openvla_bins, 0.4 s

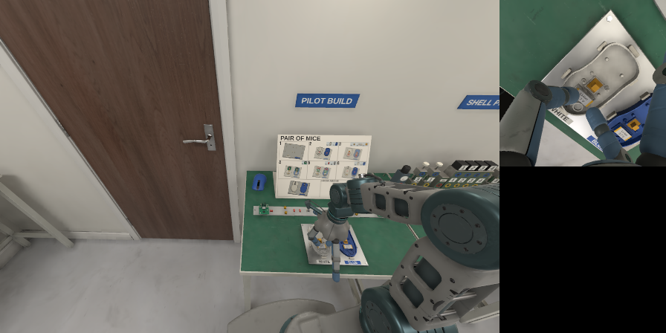R 270 278 695, 0 76 65, 100 1 -1, 20, tips 0 -20 157, 124 0 138, 0 19 157, -124 0 138. Base. Camera 708, 0 -76 -64

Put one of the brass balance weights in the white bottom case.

128 122 123 128 128 128 32 128 128 128 128 128 128 128 128 128 128 128 128 128 128 128
